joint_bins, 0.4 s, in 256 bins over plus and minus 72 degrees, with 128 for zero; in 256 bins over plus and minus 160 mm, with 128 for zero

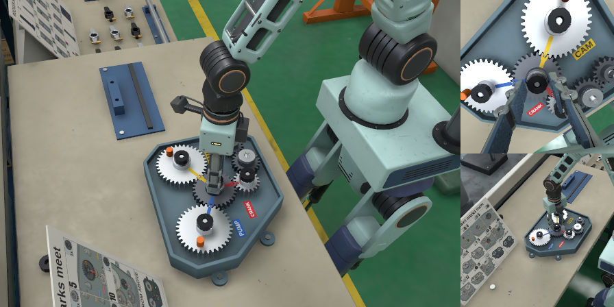R joints -10 19 -7 130 3 31 -152, 391 20 96, 0 -1 -100, -46 -89 1, 40. Torso joints 405. Base. Camera 605 551 828, -27 -60 -75, -94 34 7

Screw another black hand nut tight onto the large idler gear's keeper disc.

129 128 129 128 128 128 125 74 128 128 128 128
